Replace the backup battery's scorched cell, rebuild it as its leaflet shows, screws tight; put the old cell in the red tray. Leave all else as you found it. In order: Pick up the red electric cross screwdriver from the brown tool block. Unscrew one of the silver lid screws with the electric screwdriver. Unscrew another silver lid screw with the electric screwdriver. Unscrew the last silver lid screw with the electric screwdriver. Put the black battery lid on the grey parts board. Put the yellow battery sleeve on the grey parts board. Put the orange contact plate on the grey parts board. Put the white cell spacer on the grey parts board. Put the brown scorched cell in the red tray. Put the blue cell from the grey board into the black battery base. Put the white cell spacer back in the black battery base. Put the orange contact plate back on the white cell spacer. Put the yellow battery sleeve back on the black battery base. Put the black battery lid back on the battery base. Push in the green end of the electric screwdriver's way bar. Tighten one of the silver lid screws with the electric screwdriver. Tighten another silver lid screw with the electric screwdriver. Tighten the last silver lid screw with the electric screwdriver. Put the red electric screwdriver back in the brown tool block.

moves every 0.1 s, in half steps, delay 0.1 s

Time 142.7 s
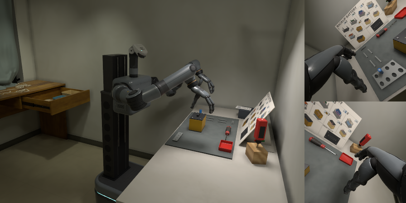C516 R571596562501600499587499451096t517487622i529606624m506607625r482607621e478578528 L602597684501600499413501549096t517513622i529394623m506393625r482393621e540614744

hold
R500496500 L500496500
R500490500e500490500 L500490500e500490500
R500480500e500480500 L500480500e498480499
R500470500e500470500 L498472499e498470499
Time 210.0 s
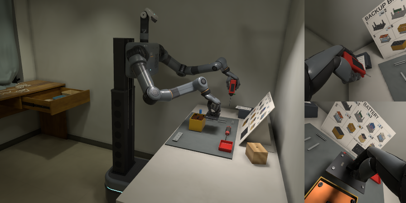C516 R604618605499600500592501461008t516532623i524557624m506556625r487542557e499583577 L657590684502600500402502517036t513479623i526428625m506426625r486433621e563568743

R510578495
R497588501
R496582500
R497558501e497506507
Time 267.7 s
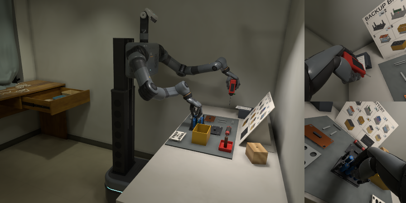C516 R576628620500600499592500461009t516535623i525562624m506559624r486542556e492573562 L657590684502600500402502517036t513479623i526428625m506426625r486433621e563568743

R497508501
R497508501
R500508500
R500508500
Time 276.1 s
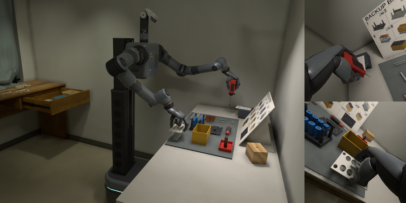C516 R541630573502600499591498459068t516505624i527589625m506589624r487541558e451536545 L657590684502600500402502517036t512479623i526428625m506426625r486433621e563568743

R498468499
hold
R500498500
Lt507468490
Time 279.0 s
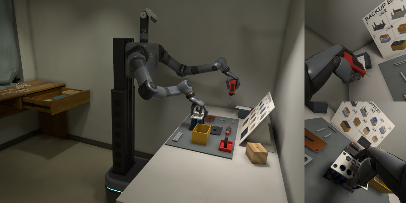C516 R580625615501600500592499460068t517505624i527589625m506589624r486543557e492572561 L657590684502600500402502517036t513479623i526428625m506426625r486433621e563568743

R498508499
R498510499
R500510500
R498498499
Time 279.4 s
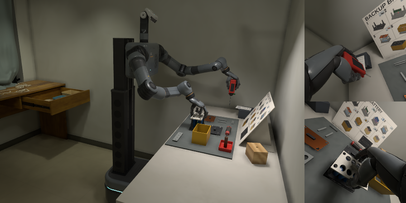C516 R579627615501600500593499462068t517505624i527589625m506589624r486543557e491572560 L657590684502600500402502517036t513479623i526428625m506426625r486433621e563568743

hold
R500498500
hold
hold
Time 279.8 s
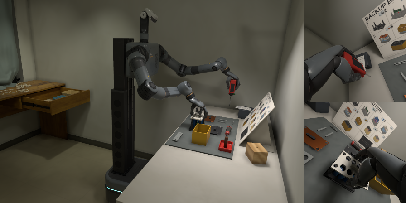C516 R580627615501600500593499462067t517505624i527589625m506589624r486543557e491572561 L657590684502600500402502517036t513479623i526428625m506426625r486433621e563568743

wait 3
R502500501
R502502501
R499502502
R499502502
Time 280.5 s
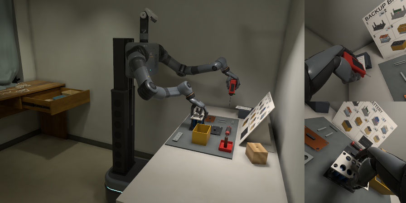C516 R580627615501600500592499462067t517505624i527589625m506589624r486543557e491572561 L657590684502600500402502517036t513479623i526428625m506426625r486433621e563568743

R497502501
R497502501
R496502500
hold
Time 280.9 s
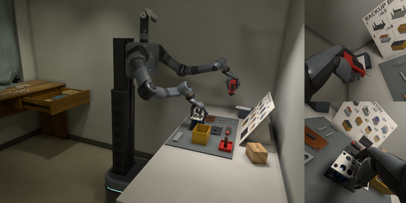C516 R580628615501600500592499462067t517505624i527589625m506589624r486543557e491572561 L657590684502600500402502517036t513479623i526428625m506426625r486433621e563568743

R496502499
R497502497
R499502497
R501502498
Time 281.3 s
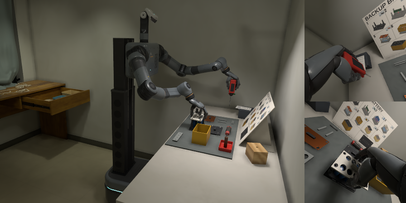C516 R579628615501600500592499462067t517505624i527589625m506589624r486543557e491572561 L657590684502600500402502517036t513479623i526428625m506426625r486433621e563568743

R501502498
R503502499
hold
R500500500
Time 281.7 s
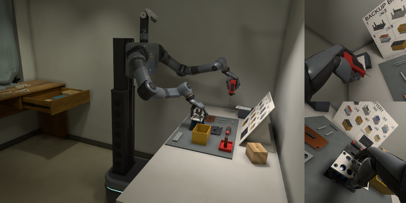C516 R580629615501600500593499462067t517505624i527589625m506589624r486543557e491572561 L657590684502600500402502517036t513479623i526428625m506426625r486433621e563568743

R499502502
hold
hold
R498498499
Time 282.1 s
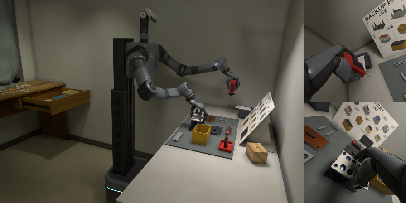C516 R580629615501600500593499462067t517505624i527589625m506589624r486543557e491573561 L657590684502600500402502517036t513479623i526428625m506426625r486433621e563568743

hold
R498500499
R498504499
R498506499
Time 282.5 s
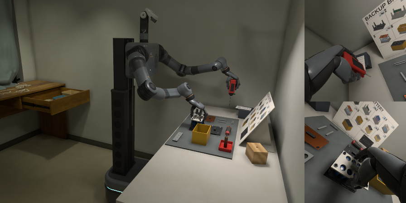C516 R580629615501600500593499462067t517505624i527589625m506589624r486543557e491573561 L657590684502600500402502517036t513479623i526428625m506426625r486433621e563568743

R499508502
R499510502
R498510499
R498508499
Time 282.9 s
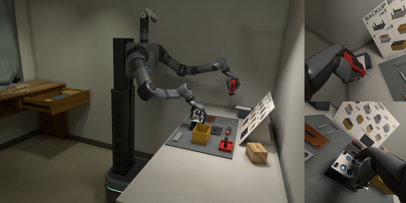C516 R580632615501600500593499462067t517505624i527589625m506589624r486543557e491573562 L657590684502600500402502517036t513479623i526428625m506426625r486433621e563568743

R500510500
R499510502
R497508501
R498508499
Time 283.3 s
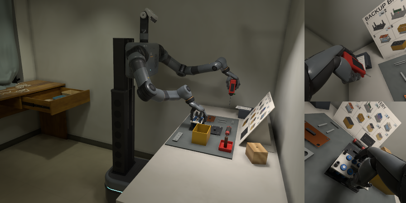C516 R580634615501600500593499462067t517505624i527589625m506589624r486543557e490574562 L657590684502600500402502517036t513479623i526428625m506426625r486433621e563568743

hold
hold
Rt502523499i499489500m500488499
Rt501508500i500496500m500496500
Rt500499500i500501500m500501500
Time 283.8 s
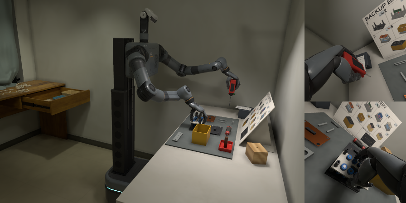C516 R580635615501600500593499462068t517505624i527589625m506589624r486543557e490574563 L657590684502600500402502517036t513479623i526428625m506426625r486433621e563568743

Rt500499500i500501500m500501500
Rt500499500i500502500m500502500
Rt500499500i500502500m500502500
Rt500494500i501506500m500505500r500499502
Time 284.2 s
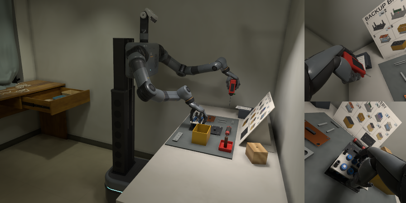C516 R580635615501600500593499462072t517502623i528591625m506591624r486543557e490574563 L657590684502600500402502517036t513479623i526428625m506426625r486433621e563568743

Rt500490500i501509500m500509500r500499505
Rt500492500i501507500m500507500r500497506
Rt500497500i500502500r500498506
Rr500499505
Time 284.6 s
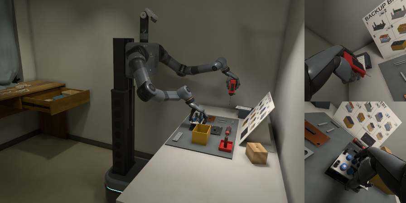C516 R580635615501600500593499462090t517493624i528600625m506599625r487541561e490574563 L657590684502600500402502517036t513479623i526428625m506426625r486433621e563568743

R500490500
R500478500r500500502
R500466500
R498462499
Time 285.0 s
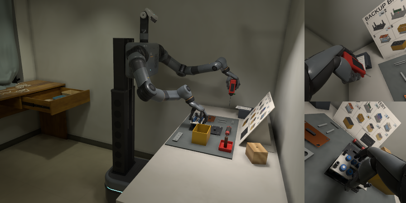C516 R580632615501600500593499462090t517493624i528599625m506600624r487540566e490574562 L657590684502600500402502517036t513479623i526428625m506426625r486433621e563568743

R498476499
hold
R500498500
hold
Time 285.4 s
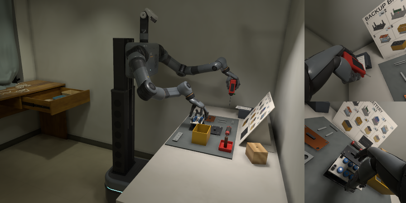C516 R580627615501600500593499462090t517493624i528599625m506600624r487540566e490573561 L657590684502600500402502517036t513479623i526428625m506426625r486433621e563568743

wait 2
Ri500501500m500499500
Rt500499500i500502500m500486499
Rt500497499i500504499m500459485
Rt500495499i500504499m500449462
Rt500495498m500463456
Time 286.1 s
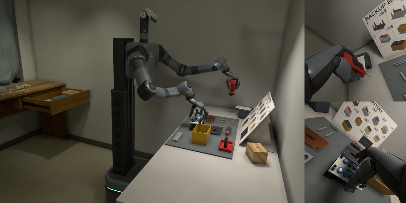C516 R580627615501600500593499462083t517492623i529602625m506582622r487540566e491573561 L657590684502600500402502517036t513479623i526428625m506426625r486433621e563568743

Rt500497499m500484468
Ri500501500
Rm500499495
hold
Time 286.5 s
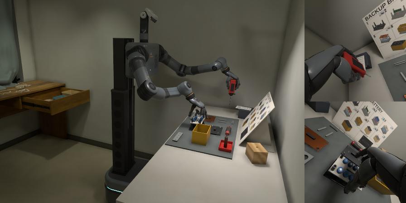C516 R580627615501600500593499462070t517488622i529605624m506544577r487540566e491573561 L657590684502600500402502517036t513479623i526428625m506426625r486433621e563568743

hold
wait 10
R512476518499502497500t500505501i500499500e525498508
R529456537499506497500t500512502i499493501e548502521
R544466558498510499500t500516500i499489501e564512544
